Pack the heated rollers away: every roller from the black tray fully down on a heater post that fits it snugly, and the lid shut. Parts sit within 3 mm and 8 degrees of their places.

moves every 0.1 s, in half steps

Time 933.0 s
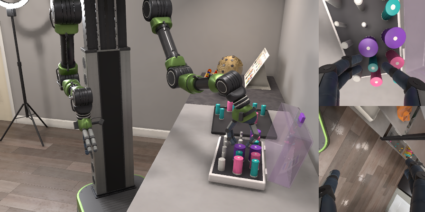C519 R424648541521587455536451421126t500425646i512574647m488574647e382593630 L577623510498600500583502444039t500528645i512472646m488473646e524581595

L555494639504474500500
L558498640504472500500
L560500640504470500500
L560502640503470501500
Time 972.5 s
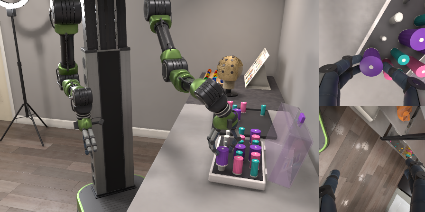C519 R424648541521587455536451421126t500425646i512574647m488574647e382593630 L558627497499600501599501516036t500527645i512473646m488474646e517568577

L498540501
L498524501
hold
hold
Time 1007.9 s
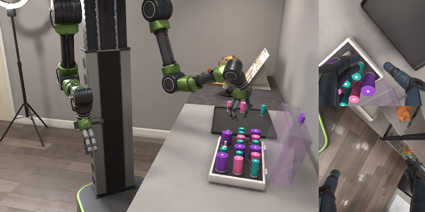C519 R424648541521587455536451421126t500425646i512574647m488574647e382593630 L595623577498600498587503548045t500532645i512469647m488469647e520595624

L585510627502488499500
L585510627502490499500
L585512627503488498500
L585512627503488498500
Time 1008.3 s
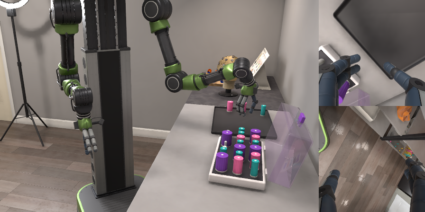C519 R424648541521587455536451421126t500425646i512574647m488574647e382593630 L607625595498600499585503553045t500532645i512469647m488469647e524595629

L585512627501488497500
L585510627501490497500
L585510627501490497500
L584510625503490496500
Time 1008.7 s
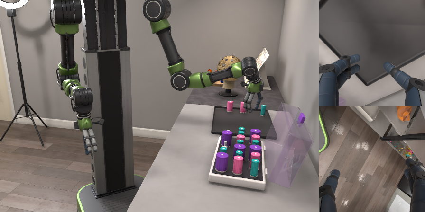C519 R424648541521587455536451421126t500425646i512574647m488574647e382593630 L623627617498600499581502559045t500532645i512469647m488469647e530593633

L584510625503488496500
L584512625501488497500
L583510628501488497500
L583510628501490497500
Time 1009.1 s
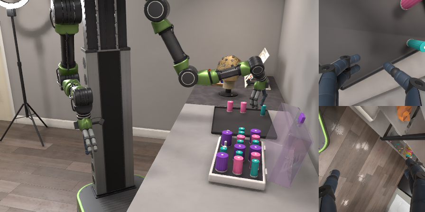C519 R424648541521587455536451421126t500425646i512574647m488574647e382593630 L637629637499600500577501564045t500532645i512469647m488469647e540589638

L582510626501490497500
L576510620501492497500
L568512609501492497500
L548512578501494497500
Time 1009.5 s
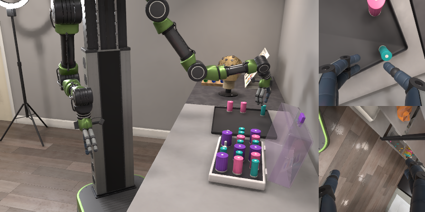C519 R424648541521587455536451421126t500425646i512574647m488574647e382593630 L649631654499600500574501567045t500532645i512469647m488469647e551583644

L529514548501494497500
hold
hold
hold
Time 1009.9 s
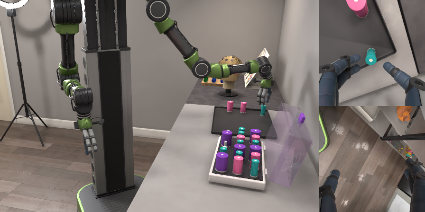C519 R424648541521587455536451421126t500425646i512574647m488574647e382593630 L654634662500600500572500569045t500532645i512469647m488469647e555580647

hold
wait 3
L496498500
hold
hold
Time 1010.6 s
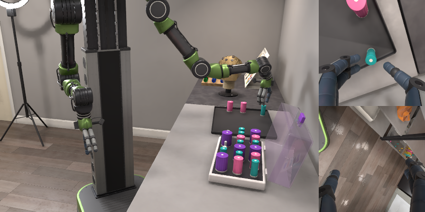C519 R424648541521587455536451421126t500425646i512574647m488574647e382593630 L654634662500600500572500570045t500532645i512469647m488469647e554580646

hold
L498510501t500497500i500504500m500504500
L497524499t500496500i500505500m500505500
L497534499i500505500m500505500
L497536499t500496500i500505500m500504500
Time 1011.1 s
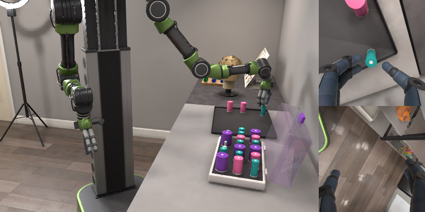C519 R424648541521587455536451421126t500425646i512574647m488574647e382593630 L654636662500600500572500570039t500529645i512473646m488473647e554580646

L498526501500500500500t500500501i500501500m500501500
Lt500496499i500503499m500503499
Lt500498500i500501500m500501500
Lt500496499i500503499m500503499
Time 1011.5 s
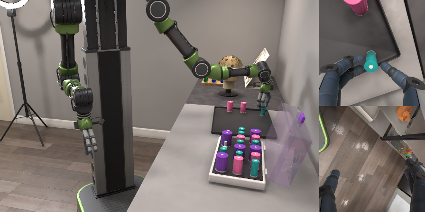C519 R424648541521587455536451421126t500425646i512574647m488574647e382593630 L654640662500600500572500570032t500526645i512476646m488476646e555580646

Lt500492498i500506499m500506499
Lt500499500i500501500m500501500
Lt500500501i500501501m500501501
L498500501t500499502i500502501m500503501
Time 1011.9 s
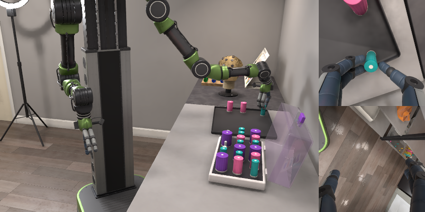C519 R424648541521587455536451421126t500425646i512574647m488574647e382593630 L654640662500600500572500570027t500523645i512479646m488479646e555580646

Li500503501
L498502501t500496500i500504500m500505500
Lt500495500i500505500m500505500
L497498499t500499500i500505500m500505500
L496492500t500497499i500502499m500502499
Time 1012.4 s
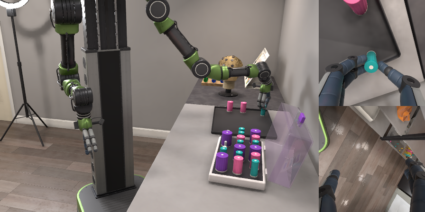C519 R424648541521587455536451421126t500425646i512574647m488574647e382593630 L654641662500600500572500569019t500519646i512482647m488483647e555580646

L496484500t500492497i500505498m500505498
L486472483500504500500t500486494i500508496m500508496
L465464451500508500500i500509497m500509497
L443462415500512500500i500510496m500510496
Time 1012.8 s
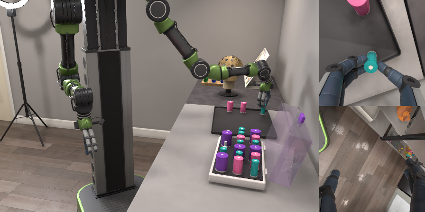C519 R424648541521587455536451421126t500425646i512574647m488574647e382593630 L652638660500600500573500568017t500517644i512483646m488484646e553582646

L426462392500514500500i500511496
L417462381500518500500t500489496
L416464378501520502500
L415466376501522502500
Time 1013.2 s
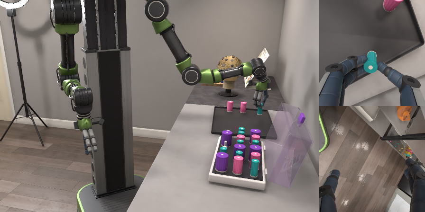C519 R424648541521587455536451421126t500425646i512574647m488574647e382593630 L640632642501600501579499562017t500517644i512483646m488484646e541589640

L416468378501524502500
L415468376498524501500
L415468376498526501500
L415468376498526501500
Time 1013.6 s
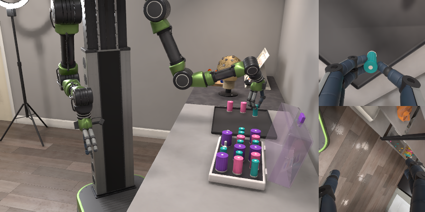C519 R424648541521587455536451421126t500425646i512574647m488574647e382593630 L627627622501600501586499551017t500517644i512483646m488484646e531593635

L415466376498526501500
L416466375498526501500
L416466375499526503500
L418466374499528503500
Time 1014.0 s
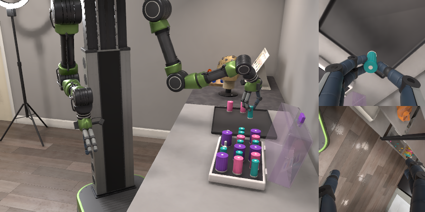C519 R424648541521587455536451421126t500425646i512574647m488574647e382593630 L614622602501600501593499538017t500517644i512483646m488484646e524595631

L419466376499528503500
L419468376498528501500
L417468377498526501500
L416468375498526501500
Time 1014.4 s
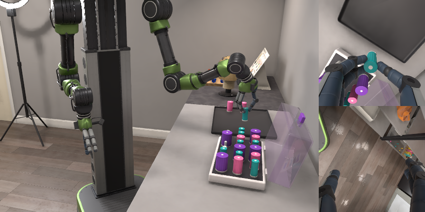C519 R424648541521587455536451421126t500425646i512574647m488574647e382593630 L601617582500600501597499523017t500517644i512483646m488484646e521595626

L416468375498526501500
L418472374498526501500
L418476374498526501500
L417482372498526501500
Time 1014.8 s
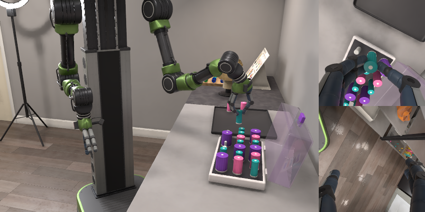C519 R424648541521587455536451421126t500425646i512574647m488574647e382593630 L588613562500600500600500509017t500517644i512483646m488484646e519593619

L415488373498524501500
L417498377498522501500
L419512385498520501500
L434526406498518501500
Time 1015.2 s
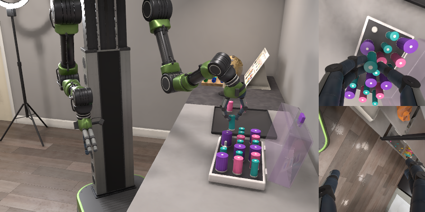C519 R424648541521587455536451421126t500425646i512574647m488574647e382593630 L577612544500600500600500498017t500517644i512483646m488484646e517591610

L454538439498514501500
L476536470500510500500
L490526490
hold
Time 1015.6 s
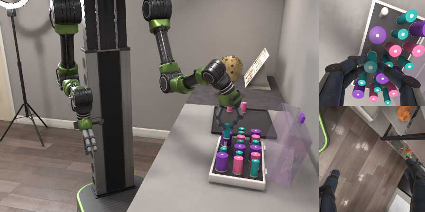C519 R424648540521587455536451421126t500425646i512574647m488574647e382593630 L569618534500600501599500490017t500517644i512483646m488484646e515591608

hold
hold
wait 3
L502498503
hold
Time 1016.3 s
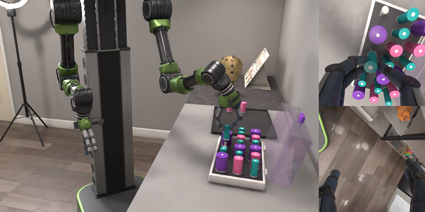C519 R424648541521587455536451421126t500425646i512574647m488574647e382593630 L569618534500600500599500489017t500517644i512483646m488484646e515591608

hold
hold
L497504502
L494510501
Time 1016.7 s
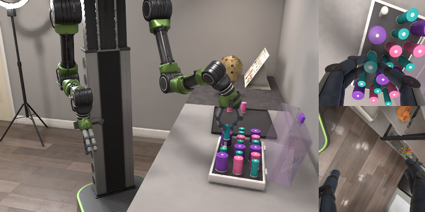C519 R424648541521587455536451421126t500425646i512574647m488574647e382593630 L569618534500600500599500489017t500517644i512483646m488484646e515591608

L494516501t500490497i500512496
L497518502
L501524502499500503500
L501530502
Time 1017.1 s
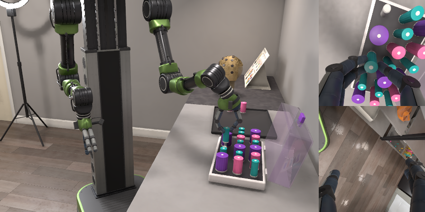C519 R424648541521587455536451421126t500425646i512574647m488574647e382593630 L569622534499600500599501489017t500518645i512484646m488484646e515591609

L503544501498500505500
L501552502499500507500
L501552502
L501542502
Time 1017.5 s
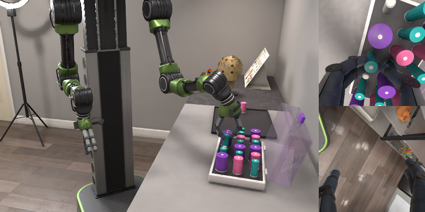C519 R424648541521587455536451421126t500425646i512574647m488574647e382593630 L569630534496600500599504489017t500518645i512484646m488485646e515591610

L501526502
hold
hold
hold
Lt500494498i500505498m500505498
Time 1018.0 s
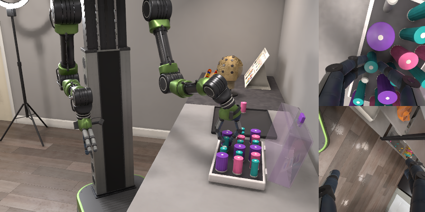C519 R424648541521587455536451421126t500425646i512574647m488574647e382593630 L570632534496600500599504489017t500518645i512483646m488484646e515592611

L499498503t500499500i500501500m500501500
L499494503t500502500i500499500m500498500
L499490503t500503500i500497500m500497500
L498476501t500504500i500496500m500496500
L499462507499498498500t500508500i500492500m500491500
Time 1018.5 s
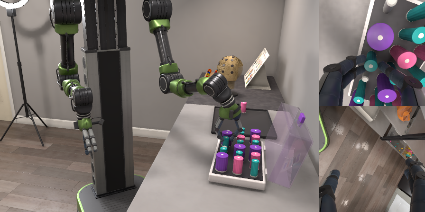C519 R424648540521587455536451421126t500425646i512574647m488574647e382593630 L570630534496600500599504490025t500522645i512480647m488480646e515592611

L501454531499494498500i500492500m500491500
L507454565499490498500t500505500
L515464601502486499500
L525472626502484499500t500501500
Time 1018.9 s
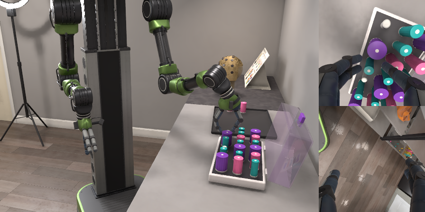C519 R424649540521587455536451421126t500425646i512574647m488574647e382593630 L571624542497600500600503494038t500528645i512473647m488473646e514593615

L531484641502480499500t500501500
L535492648502478499500
L537500649502474499500
L539504648502474499500
